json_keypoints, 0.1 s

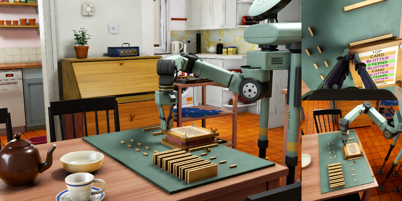R 664 108 837, 0 0 -100, -99 -16 0, 11. Base. Camera 946 1600 1199, -14 -98 -16, -99 15 -2
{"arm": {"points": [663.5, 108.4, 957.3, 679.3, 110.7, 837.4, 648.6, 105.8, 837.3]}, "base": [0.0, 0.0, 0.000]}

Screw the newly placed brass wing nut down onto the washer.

{"arm": {"points": [664.0, 109.7, 957.3, 673.7, 105.6, 837.4, 654.8, 113.0, 837.3]}}
